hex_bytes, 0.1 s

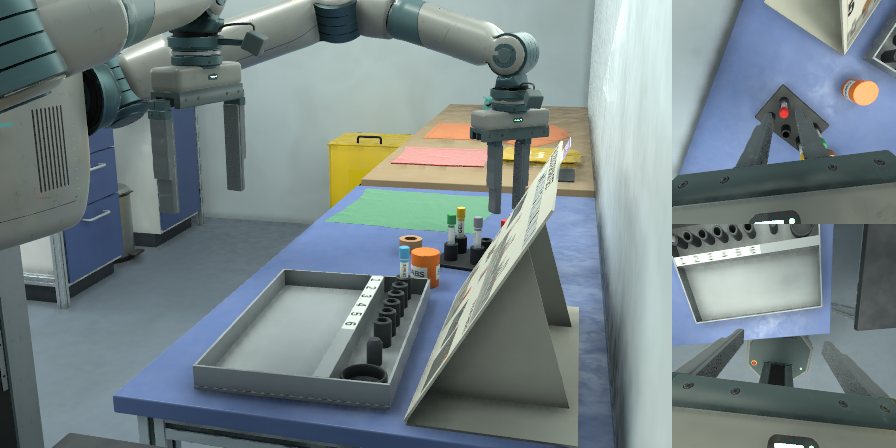R -178 243 1030, 0 100 0, -49 0 -87, 128. L 293 349 1353, 0 100 0, -93 0 -36, 36. Base. Camera 472, 0 27 96, 100 1 0

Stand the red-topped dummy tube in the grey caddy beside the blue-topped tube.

800800800800800800000802803836800800800B73800800800
